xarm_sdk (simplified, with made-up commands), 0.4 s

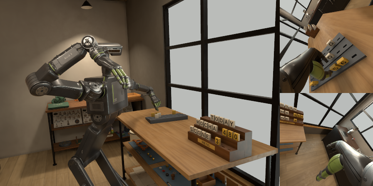R 301 -386 467, 0 0 -100, 100 0 0, 96, tips 15 -12 123, 21 106 124, 4 106 125, -13 107 122, -28 104 102. L 124 707 91, 24 8 -97, -59 80 -8, 19, tips 14 -23 125, 15 -71 125, 6 -43 74, -10 -41 66, -22 -39 60. Base. Camera 766 -1180 566, -39 91 -15, 92 39 -6
right.set_servo_cartesian([301.5, -385.7, 466.7, 179.9, 0.0, 90.0])
right.set_gripper_position(850)
right.move_thumb(15.0, -12.1, 123.1)
right.move_index(21.1, 105.7, 124.2)
right.move_middle(4.0, 106.3, 125.3)
right.move_ring(-12.5, 106.7, 121.6)
right.move_little(-28.1, 104.4, 102.2)
left.set_servo_cartesian([124.0, 706.8, 90.6, -175.5, 13.9, -142.6])
left.set_gripper_position(166)
left.move_thumb(14.5, -23.1, 124.7)
left.move_index(14.7, -70.9, 125.5)
left.move_middle(6.4, -42.9, 73.9)
left.move_ring(-10.2, -40.5, 66.4)
left.move_little(-21.6, -39.1, 59.7)
base.move(0.0, 0.0, 0.0)

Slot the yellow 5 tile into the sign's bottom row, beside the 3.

right.set_servo_cartesian([301.4, -385.7, 466.7, 179.9, 0.0, 90.0])
right.move_thumb(14.9, -12.0, 123.1)
left.set_servo_cartesian([123.3, 708.4, 84.2, -175.8, 14.0, -143.2])
left.move_thumb(14.6, -23.1, 124.7)
left.move_index(14.6, -70.5, 125.4)
left.move_middle(6.4, -43.5, 73.5)
left.move_ring(-10.2, -40.6, 66.5)
left.move_little(-21.4, -39.1, 59.8)
